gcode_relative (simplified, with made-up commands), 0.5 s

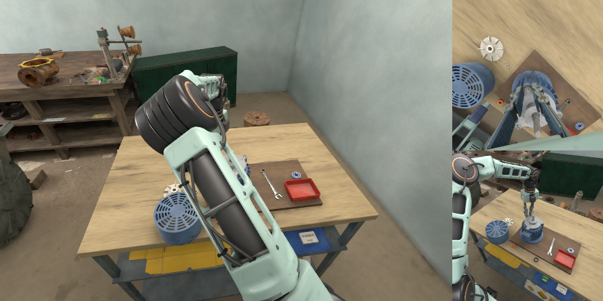R 604 97 174, -1 -1 -100, 86 -51 0, 22. Base. Head -7 40. Camera 4 125 710, 76 -9 -65, -11 -99 0

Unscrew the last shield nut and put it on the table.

G91 G1 X0.3 Y-0.2 Z0.5 A0.1 B-0.1 C-1.5 S0.2
